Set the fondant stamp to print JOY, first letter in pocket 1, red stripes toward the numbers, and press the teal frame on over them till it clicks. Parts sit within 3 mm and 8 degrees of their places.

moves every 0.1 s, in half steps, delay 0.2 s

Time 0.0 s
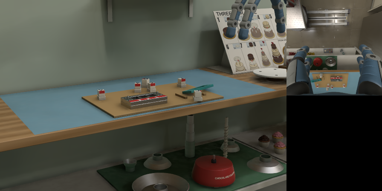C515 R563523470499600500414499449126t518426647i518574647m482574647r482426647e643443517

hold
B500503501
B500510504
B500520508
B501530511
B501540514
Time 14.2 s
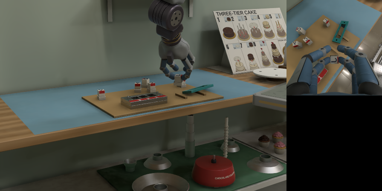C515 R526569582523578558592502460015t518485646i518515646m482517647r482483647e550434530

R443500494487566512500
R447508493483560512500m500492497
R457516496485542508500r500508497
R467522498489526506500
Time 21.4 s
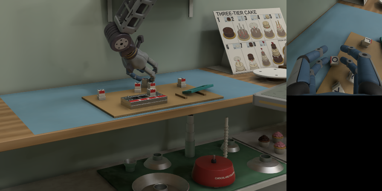C515 R501581631536566566588500452030t518477646i518523646m482523646r482477646e534473553

Ri500495500m500496500
Rt500504500i500496500m500495500r500504500
R500498500t500505500i500495500r500505500
R500492500t500503499i500496499m500496499r500505499
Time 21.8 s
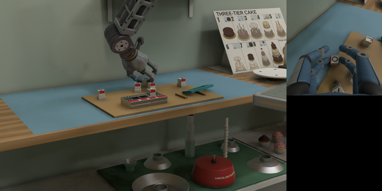C515 R501582631536566566588500452022t518481647i518519646m482519646r482480647e533474554

R500482500t500505498i500491497m500491497r500509497
R500468500t500505498i500492497m500490497r500509497
R500456500t500505498i500492497m500489496r500510496
R500454500i500496499m500490497
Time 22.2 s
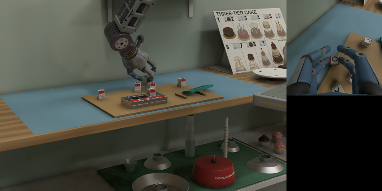C515 R501579631536566566588500452009t518486645i518512644m482517646r482483646e534471553

R500464500
R500480500t500501500r500510497
hold
R500498500
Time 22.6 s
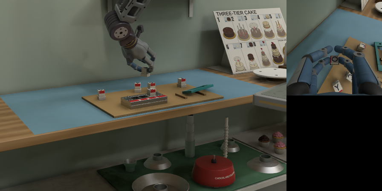C515 R501571631536566566588500452003t518489644i518508643m482517646r482483646e536466552

Rt500495502i500508503m500499500r500502500
Rt500495502
Rt500495502i500507503m500498500r500502500
Rr500503500
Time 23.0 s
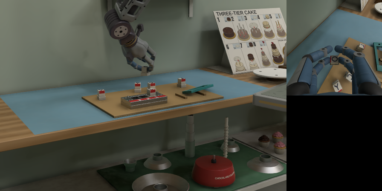C515 R501571631536566566588500452007t518488645i518511645m482517647r482482647e536465552

R499500494500502502500r500504500
R500500482499508506500m500496499
R499498462494518515500r500505499
R500496437489530526500
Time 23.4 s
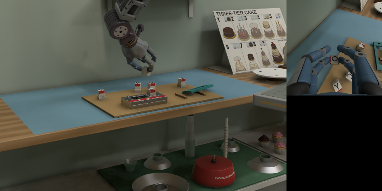C515 R501571629537566565586501450015t518484646i518515647m482518647r482482648e536465551

R501494415486544532500m500495499r500505498
R503494401483556539500
R502496397479564539500m500494499r500506498
R503494399479568539500m500494498
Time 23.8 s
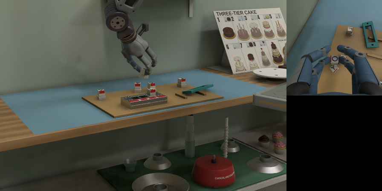C515 R501570612537580547566514426015t518484646i518515647m482518647r482483647e538457546

R500496407478572535500m500493498r500506498
R501494415478576531500
R500498425475578528500
R501496431475580526500m500493497r500507497
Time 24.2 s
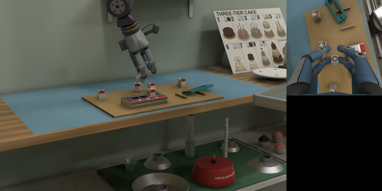C515 R501570593531593520523513404015t518484646i518515647m482517648r482483647e542450544

R500496441475582522500m500492497
R501496447474584518500
R500498456472584514500m500492497
R499498464471584510500
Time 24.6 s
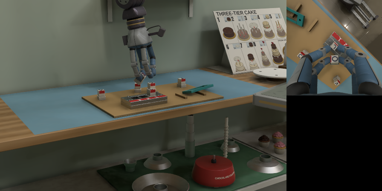C515 R501569576514598486457493410015t518484646i518515647m482517647r482483647e549443546

R498498472471584506500m500491497r500508498
R499498476468582504500r500508497
R498500482468582502500m500491497r500509497
R499500490467582498500
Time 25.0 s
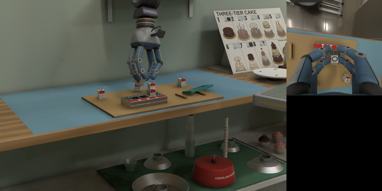C515 R499569569492592463415474454015t518484646i518515647m482517647r482483647e554442551

R499498494467582496500
R498500500465580497500r500510497
R497500506465580497500m500490497
R496500513465580495500
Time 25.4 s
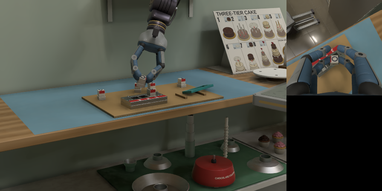C515 R498568567467582454406472518015t518484646i518515647m482517647r482483647e559441556

R496498515465576493500
R494504519465572493500m500490496r500511497
R494508519471562496500
R496512515477546497500m500489496
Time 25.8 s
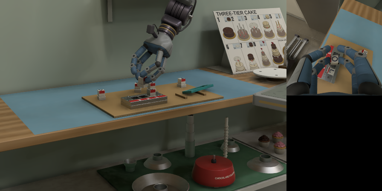C515 R497568570448574457427486567015t518484646i518515647m482517647r482483647e563441559

R499514508486530498500r500511496
R499512504492514499500
R500508502498504500500r500512496
hold
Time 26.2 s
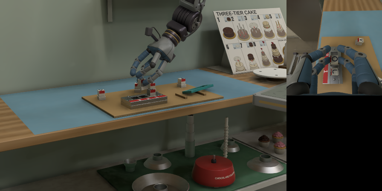C515 R496570573437569464451500587015t518484646i518515647m482517647r482483647e563444563

hold
Rm500488496r500512495
hold
Rr500513495
hold
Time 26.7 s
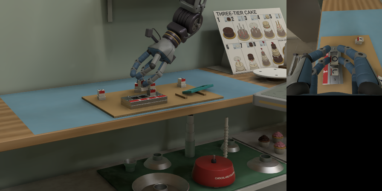C515 R496571573437569465451500587015t518484646i518515647m482517647r482483647e563444563

hold
R500504500m500487495r500513495
R502508500498500502500
R502514500497498504500
R502518500497496504500
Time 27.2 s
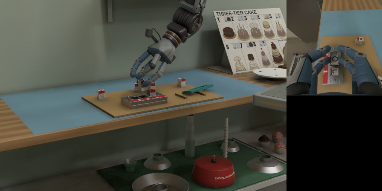C515 R496571573437569465451500587015t518484646i518515647m482517647r482484647e563444563

R502520500497496504500
R502520500m500486495r500514495
R500520502
R500520500
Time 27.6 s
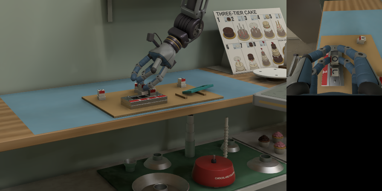C515 R496575573435566461449501586015t518484646i518515647m482517647r482484647e562449567

R500516500
R500510500
R500506500r500514494
Rm500485494
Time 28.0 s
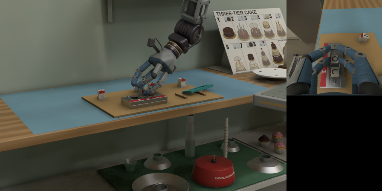C515 R496579573435565461449500586015t518484646i518515647m482517647r482484647e561452568

Rr500515494
hold
hold
Rt500496500i500504500m500490495r500510495
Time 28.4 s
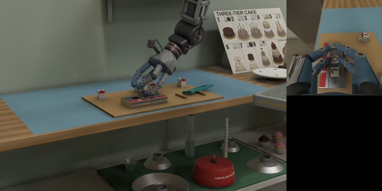C515 R496579573435566461449500586015t518484646i518515647m482516647r482484647e561452568

Rt500492501i500508500m500494496r500506496
Rt500489500i500511500m500499496r500501496
Rt500491500i500510500m500502497r500498497
Rm500504498r500496498
Rm500505500r500495500
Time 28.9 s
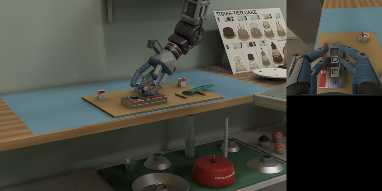C515 R496580573435566461449500586028t518477647i518522647m482517645r482483645e561452568

Rm500507502r500493502
Rm500507503r500493503
Rm500506503
Rr500497502
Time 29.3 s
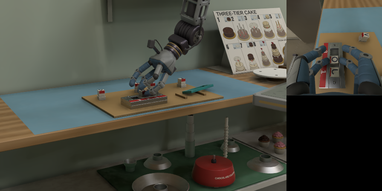C515 R496580573435566461449500586040t518472646i518528647m482522644r482478644e561452568

Rr500498501
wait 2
R500492500
R500480502
R499468510500506500500
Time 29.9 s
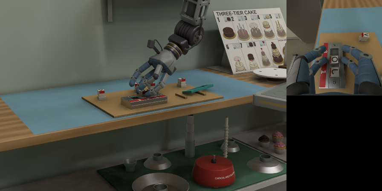C515 R496579573435566461449501586040t518472646i518528647m482528647r482472647e561452568

R495460525500512500500
R493462549502522500500
R490468574502532500500
R488478594502542498500
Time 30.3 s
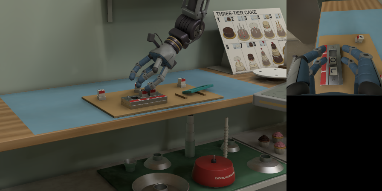C515 R496573575434566464453501588040t518472646i518528647m482528647r482472647e563447566

R486488605500546500500
R485500601500544502500
R488510590500538500500
R489518568502526500500
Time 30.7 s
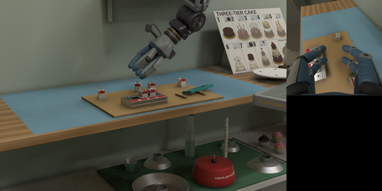C515 R493568595427566484479500598040t518472646i518528647m482528647r482472647e567445567

R492524547502516500500
R497520525
R500514512
R499508504
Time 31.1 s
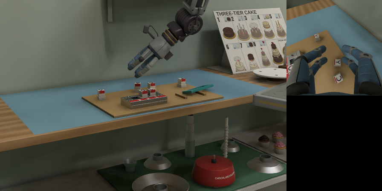C515 R491572611425566500500500600040t518472646i518528647m482528647r482472647e566451572

hold
hold
hold
hold
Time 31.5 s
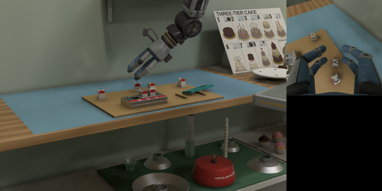C515 R491574612425566501500500600040t518472646i518528647m482528647r482472647e566452572

R502506500t500503500i500496500m500496500r500504500
R502514500t500501500i500497499m500497499r500503499
R502524500t500505499i500492498m500492498r500508498
R502530500t500502500i500498500m500498500r500502500
R500530500500502502500i500498500m500498500r500502500
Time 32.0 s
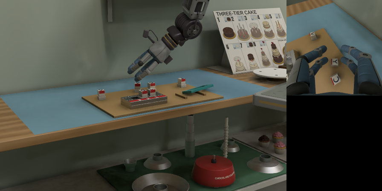C515 R491576612425566501500500600035t518474646i518525646m482524646r482476646e565454573

R500526500t500504499i500494499m500494499r500506499
R500520500t500502501i500498501m500498501r500502501
R500510500t500504501i500497501m500497501r500503501
R500506500t500503501i500497501m500498501r500503501
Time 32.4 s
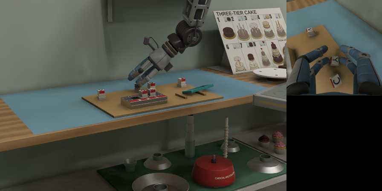C515 R491582612424565501501500600026t518478646i518520646m482519646r482480646e564458575

Rt500505500i500495500m500496500r500505500
R500500500t500503499i500497499m500497499r500503499
R500496500t500505498i500493497m500492497r500507497
R500490500t500506497i500491496m500489496r500510496
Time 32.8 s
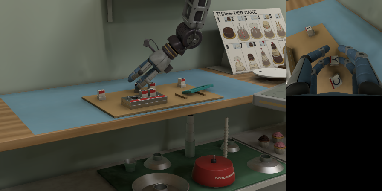C515 R491583612424565501501500600019t518482647i518517647m482518647r482482647e564458576

R500482500t500505498i500493497
R500468500t500504499i500495499r500510497
R500456500i500498500
R500454500t500501500
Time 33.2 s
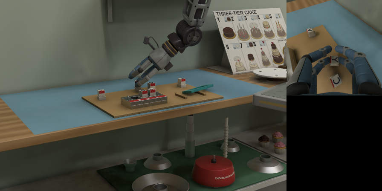C515 R491579612424565501501500600005t518488644i518509643m482517646r482483646e565455574

R500462500
R500478500
hold
hold
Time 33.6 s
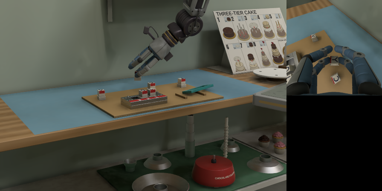C515 R491571612424565501501499600003t518489644i518508643m482517646r482483646e567450571

hold
hold
R500498488498496500500t500503499i500495498m500485495r500515495
R498498472498490498500t500506497i500491496m500480492r500519492
R497496448500482498500i500491496r500519492
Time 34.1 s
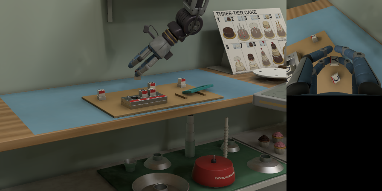C515 R491571611424565500500500600002t518489644i518507643m482517646r482483646e567449571

R496494424500474498500t500493504i500511505m500499501r500501501
R495490400500464498500t500493504
R493490390500460498500
R495494388498458500500m500497500
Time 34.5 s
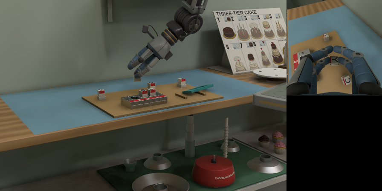C515 R490570595427567486482500598008t518487646i518511645m482518647r482482647e565446567

R496496396498460500500r500504499
R495504418500468500500m500496499
R496512442500478500500
R498516470498488500500r500505498
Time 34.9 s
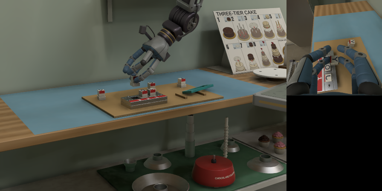C515 R489569573433567467456500590015t518485647i518516647m482518648r482482648e561444561

R500512488498494500500m500495498
R500508498
Rr500505498
Rm500494498r500506498
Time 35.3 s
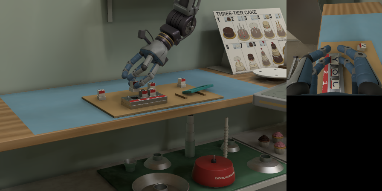C515 R489572569435566462450501587015t518485647i518516647m482517648r482483647e559446561

hold
Rm500494497
Rm500493497r500507498
Rr500507497
hold
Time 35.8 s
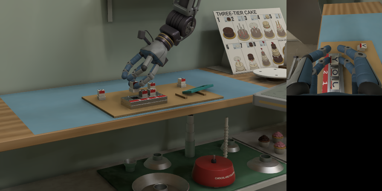C515 R489572569435566462450501587015t518485647i518516647m482517647r482483647e559446561

Rr500508497
R500502500
R500506500m500492498
R500514500
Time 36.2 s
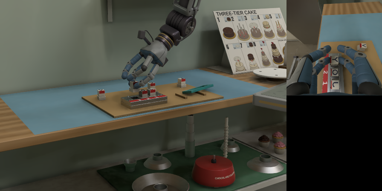C515 R489572569435566462450501587015t518485647i518516647m482517647r482483647e559446561

R502518500502502498500r500508498
R502520500m500491497r500509498
R500518500
R498520500r500509497
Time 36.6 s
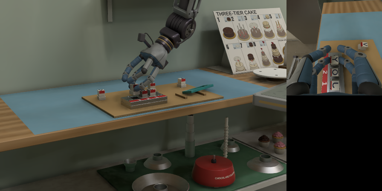C515 R489574569436567463451501587015t518485647i518516647m482517647r482483647e558448562

R500520500
R500516500m500490497r500510497
R500510500
Rm500490496r500510496
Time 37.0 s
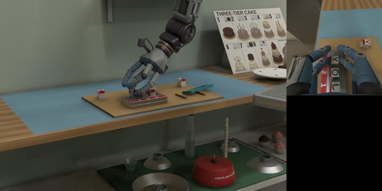C515 R489579569436567463451501587015t518485647i518516647m482517647r482483647e557451564

hold
Rm500490496
Rm500489496r500511496
hold
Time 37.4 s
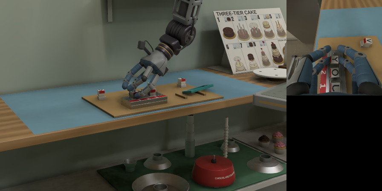C515 R489580569436567463451501587015t518485647i518516647m482517647r482483647e556452564

hold
Rt500495501i500504501m500503501r500497501
Rt500473504i500526504m500525504r500475504
Rt500447500i500558498m500557498r500443498
Rt500432487i500568489m500569490r500433490
Rt500445481i500563478m500565480r500442484
Rt500464481i500540480m500541480r500459480
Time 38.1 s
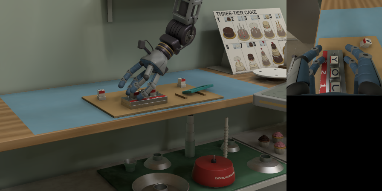C515 R489580569436567463451501587086t518448650i518550651m482549651r482451651e556451564

Rt500482488
Ri500508494
hold
Rt500498497
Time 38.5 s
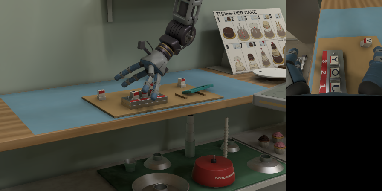C515 R489580569436567463451501587126t518400630i518602629m482602630r482398630e556452564

Rt500500499r500500499
R500498500
R500490500
R502480502
R507468505497502496500
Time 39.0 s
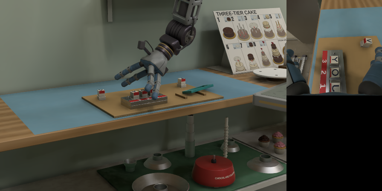C515 R489580569436567463451501587126t518399627i518602629m482602629r482398629e556451564

R514460512493506491500t500502502i500498502m500498501r500502502
R528460525489512481500t500506505i500493504m500493504r500506504
R541468537486520474500t500509507i500490506m500490505r500510506
R557480547485526464500t500511509i500488508m500489507r500512508
